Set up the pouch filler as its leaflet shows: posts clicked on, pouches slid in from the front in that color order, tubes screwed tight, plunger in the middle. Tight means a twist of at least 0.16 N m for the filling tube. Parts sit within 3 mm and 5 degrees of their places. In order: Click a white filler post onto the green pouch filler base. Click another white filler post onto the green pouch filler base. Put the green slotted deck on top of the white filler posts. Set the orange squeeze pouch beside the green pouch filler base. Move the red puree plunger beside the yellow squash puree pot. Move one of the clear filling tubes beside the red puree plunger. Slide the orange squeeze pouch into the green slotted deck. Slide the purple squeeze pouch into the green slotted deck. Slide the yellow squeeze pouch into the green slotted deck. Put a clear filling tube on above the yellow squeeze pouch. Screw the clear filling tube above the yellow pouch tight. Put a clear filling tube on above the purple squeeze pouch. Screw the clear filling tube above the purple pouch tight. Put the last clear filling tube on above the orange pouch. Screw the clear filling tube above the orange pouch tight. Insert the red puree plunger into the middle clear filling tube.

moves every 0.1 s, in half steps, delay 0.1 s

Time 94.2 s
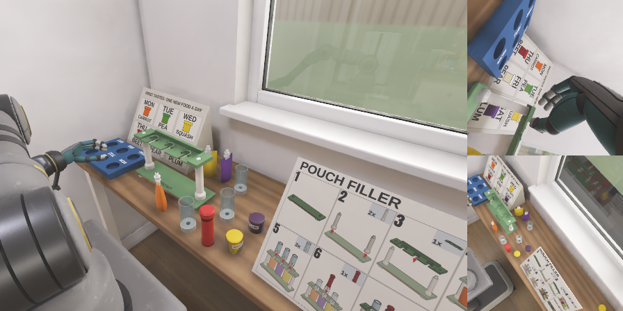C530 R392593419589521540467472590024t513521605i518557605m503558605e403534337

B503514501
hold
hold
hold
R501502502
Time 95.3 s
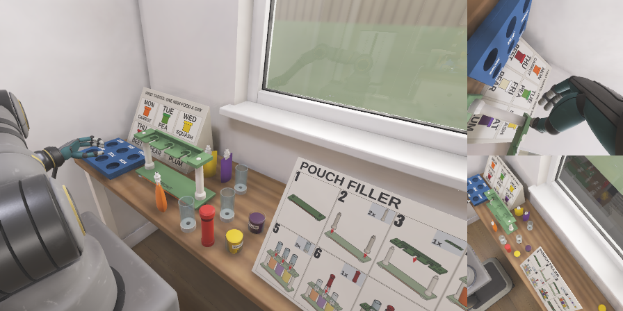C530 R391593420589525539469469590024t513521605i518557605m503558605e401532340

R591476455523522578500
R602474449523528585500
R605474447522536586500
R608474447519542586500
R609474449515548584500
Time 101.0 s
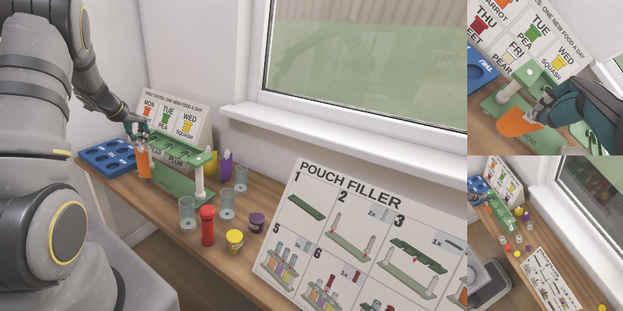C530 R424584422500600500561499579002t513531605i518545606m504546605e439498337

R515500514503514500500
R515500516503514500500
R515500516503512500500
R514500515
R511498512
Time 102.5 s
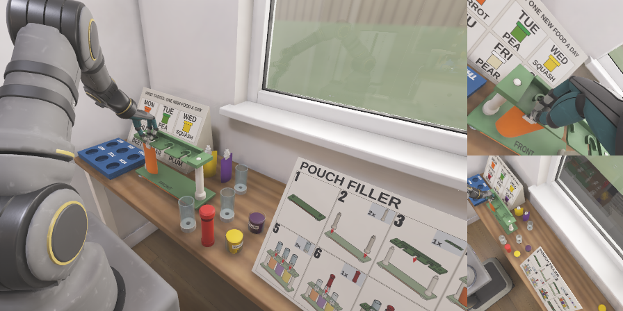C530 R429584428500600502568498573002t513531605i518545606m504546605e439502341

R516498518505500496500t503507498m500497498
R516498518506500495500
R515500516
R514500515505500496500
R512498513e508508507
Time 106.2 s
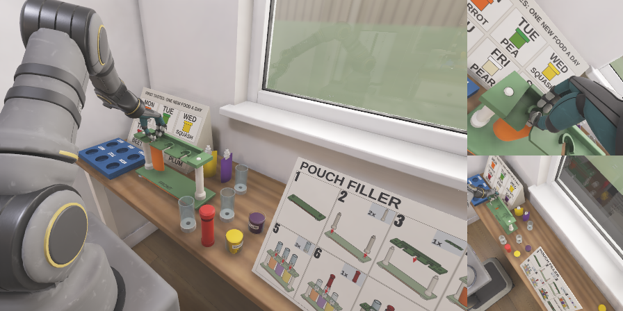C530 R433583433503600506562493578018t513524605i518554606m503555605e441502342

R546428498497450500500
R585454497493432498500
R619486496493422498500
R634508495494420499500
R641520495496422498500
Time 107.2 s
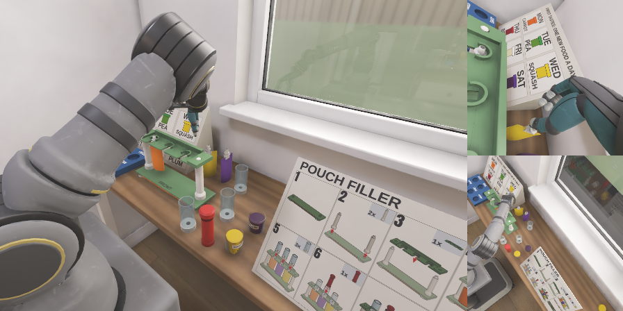C530 R474579432502600501472500596024t512521605i518557606m503558605e488516332

R627540493500434503500
R601550492498446501500
R562542493498466501500
R531524494
hold
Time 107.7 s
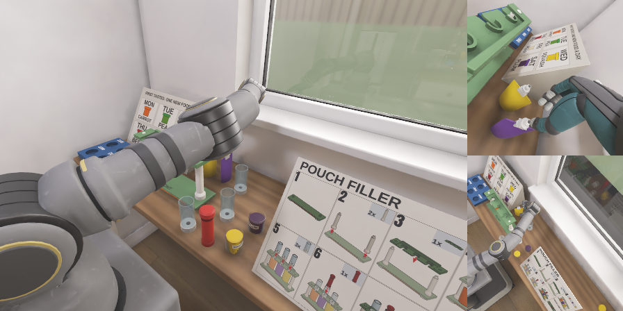C530 R496587431500600500437500578024t512521605i518557606m503558605e490536339

hold
hold
hold
R500516500
R500532500
R500540500
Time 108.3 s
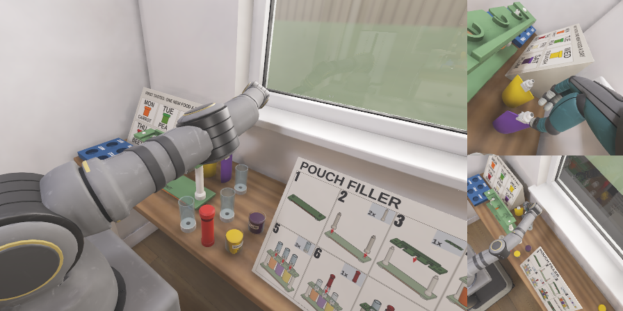C530 R496589431500600500436500577024t512521605i518557606m503558605e490537339

R500536500
R500522500
hold
hold
R502500499
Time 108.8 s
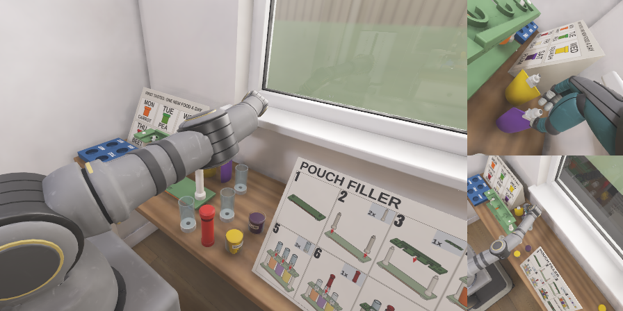C530 R496594431500600500436500577024t512521605i518557606m503558605e490539339

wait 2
R502498499500498500500t500507500i500494500m500495500
hold
Rt500507500i500494500m500495500
Rt500506500i500494500m500495500
Rt500506500i500494500m500495500
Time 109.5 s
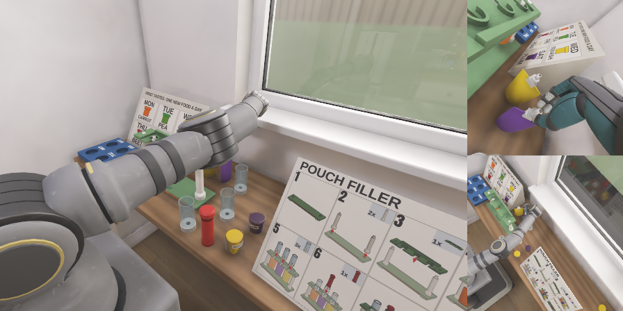C530 R497594431500600500436500577010t513529605i518550606m503552605e490540340

Rt500506500i500493500m500495500
Rt500501499i500497499m500495500
Ri500498499m500495500
Rm500495500
Rt501508498i500494498m500500499
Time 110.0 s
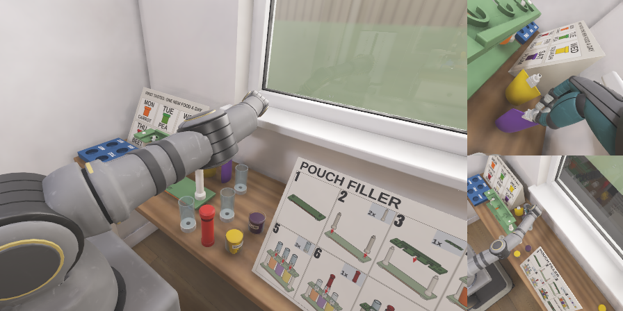C530 R496594431500600500436500577004t512529605i518547606m503544606e490540340

Rt501510498i500493498
Rt501509498
R500478500t501507499
R500438500m500498499
R500400500
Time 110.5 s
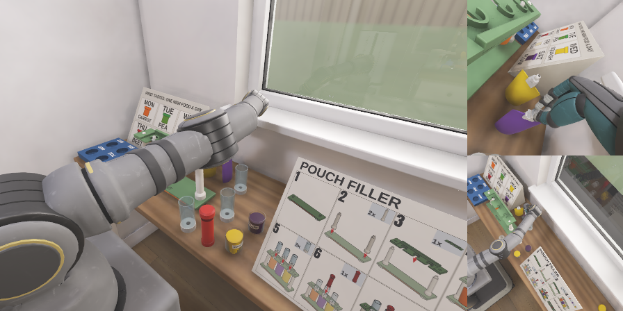C530 R496591431500600500436500576002t512532605i519546606m503546605e490538340

R500374500
R498364497500504500500
R491360494500508500500e486446495
R480366490500518500500
R466380485500528500500t502507498
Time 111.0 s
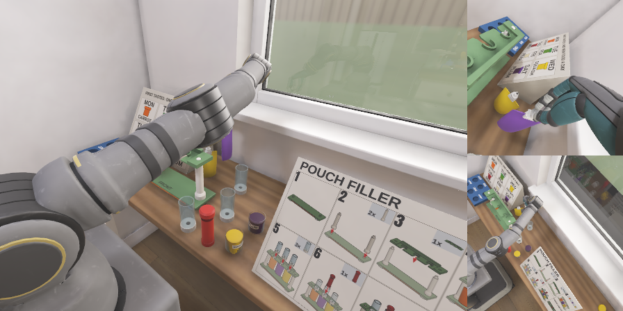C530 R495564431500600500439500579002t512532605i519546606m503546605e487527339

R453402480500538500500
R445424476500544500500t502508497
R442442476500546500500
R442456476501546502500i498493498
R442466476501546502500
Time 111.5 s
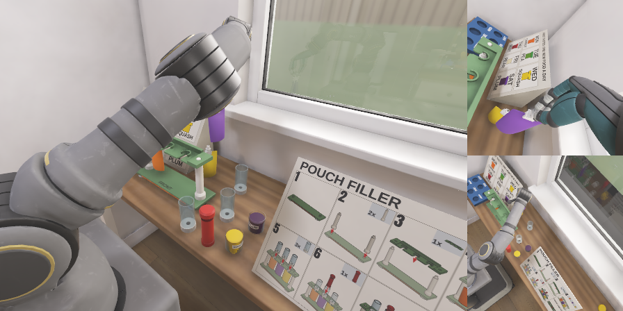C530 R484548427501600500465500594002t512532605i519547606m503546605e488508326

R442474476501548502500
R442476476498548501500
R442478476498546501500
R445478476498546501500
R445478476500546500500
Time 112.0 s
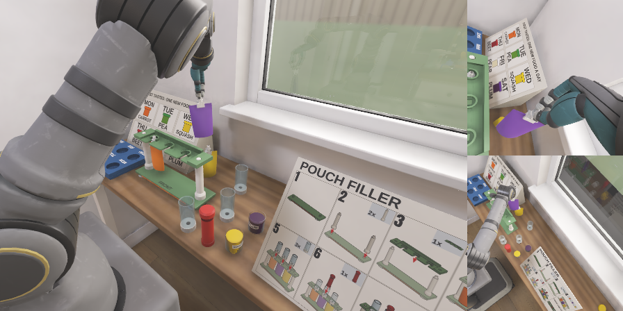C530 R472543422500600499498501600002t512532605i517547606m503546605e477494318

R443478478500548500500
R443478478500548500500
R443478478500548500500
R445478476500548500500
R443478478500548500500
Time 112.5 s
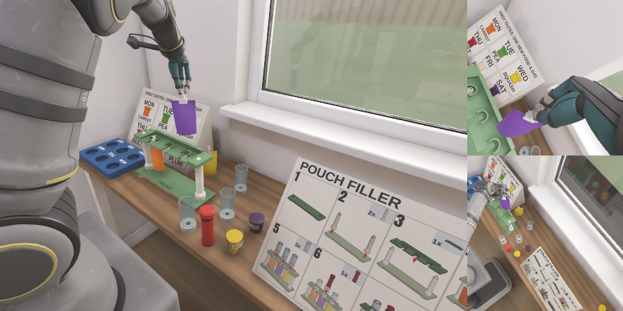C530 R460539417500600499532501595002t512532605i517547606m503546605e461485314

R445480476500546500500
R443486478500546500500
R445492476500548500500
R443504478500548500500
R445520476502548499500
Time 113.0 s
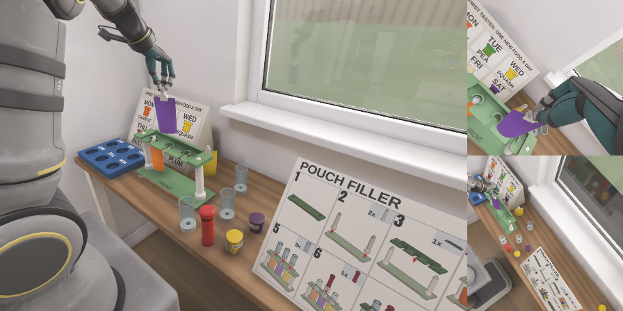C530 R448537413500600499562501579002t512532605i517547606m503546605e453484314

R449548478500542500500
R457580482500536500500e498516537
R472608489500526500500e505520544
R485626494e509524546
R495634496
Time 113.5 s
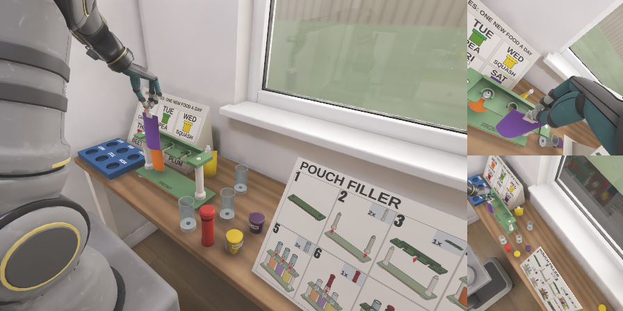C530 R440553410500600500579500562002t512532605i517547606m503546605e453487322

R500638497
R500636497
R502630499
R502604499
R502564499
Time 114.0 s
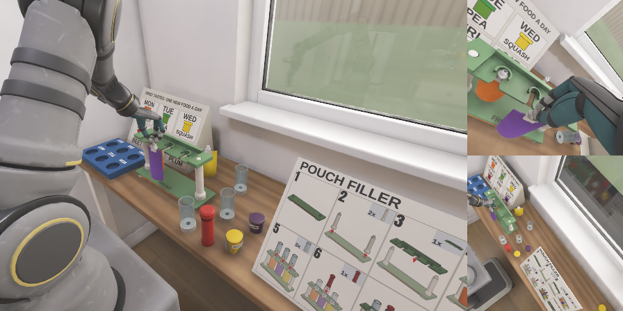C530 R439581409500600499579500561002t512532605i517547606m503546605e454494332

hold
hold
hold
R502498499t501507498i500492497m501500500
hold
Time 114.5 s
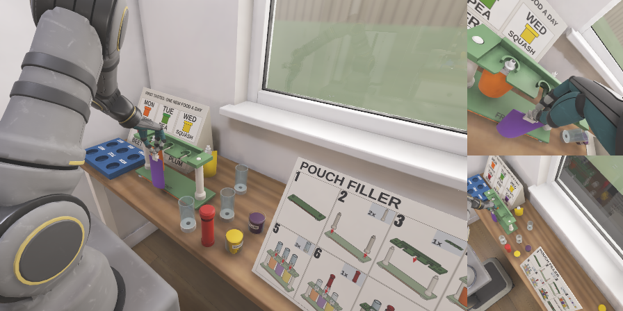C530 R439584409500600500579500561002t512532605i518547606m503546605e454495334

R505498504506500501500
R510498507508502501500
R513498510511502502500
R514500512511500502500
R515500514508500501500
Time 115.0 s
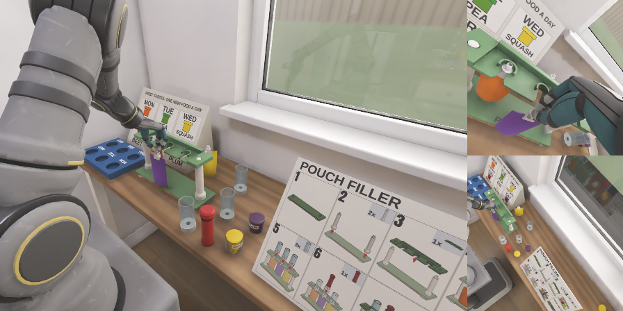C530 R441584411499600505579497561002t512532605i518546606m504546605e454495333

R516500515
R512498513
R509496508
R505494504
R504494502
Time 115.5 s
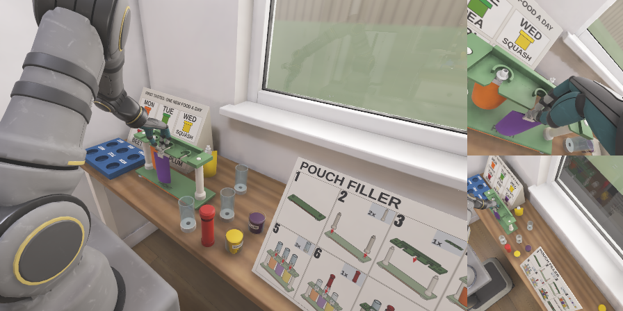C530 R443584413499600507579496561002t512532605i518546606m504546605e454495334

R505496504
R506496505t503508498
R508498507
R509498508
R511500512
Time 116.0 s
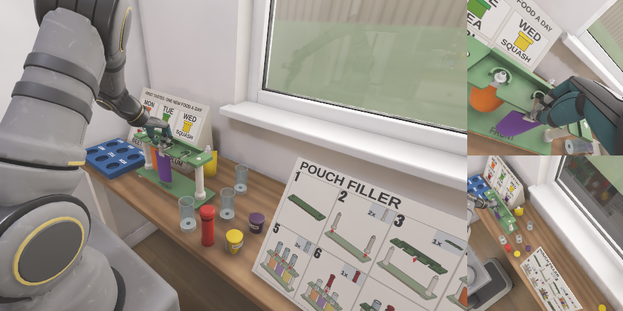C530 R444583415499600507579496561002t513532605i518546606m504546605e455495334

R514500515502500499500
R516500518503500498500e510510510
R517500520505500496500
R516500518505500496500
R515500516505500496500
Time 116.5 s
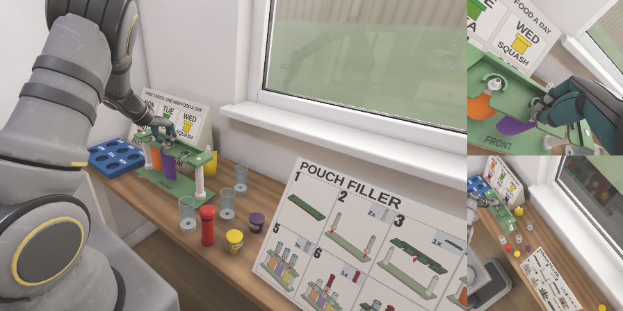C530 R447584418501600509579494561002t513532605i518546606m504546605e456497336

R514498515505500496500
R512498513
R509498508
hold
hold
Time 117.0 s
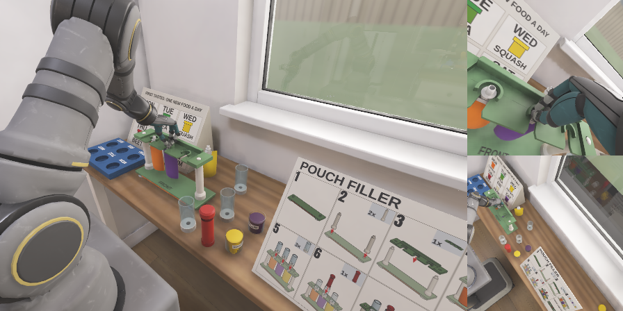C530 R448584421503599511579491561002t513531605i518545606m504546605e456498337

hold
Rt502506498i499496499
Rt501502499i500499499
Rt500499500i500501500m500501500
Rt500499500i500501500m500502500
Rt500499500i500502500m500503500
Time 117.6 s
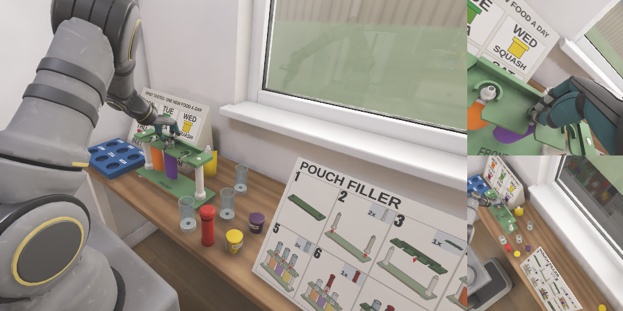C530 R448584421503599511579491561004t512529605i518546606m504546605e456498337

Rt500498500i500503500m500503500
Rt500495500i500508500m500507501
Rt501495499i500506500m500508501
Rt501498499m500507501
Rt500500499m499506500
